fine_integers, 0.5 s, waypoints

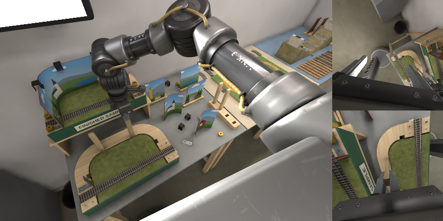R 548 -29 225, 0 1 -100, -99 -13 0, 11. L 330 401 498, 0 -1 -100, 82 -57 0, 110. Base. Head -23 52. Camera 119 -29 766, 57 -24 -79, -39 -92 0
54842,-2909,22501,-23556,20711,43,1133,33002,40083,49771,27813,14495,-29,11000,0,0,0,-4026,9069

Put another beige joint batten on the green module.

54870,-2881,21204,-23542,20696,18,1,33080,40012,49825,27835,14508,-92,11000,-22,0,-6,-3862,9069
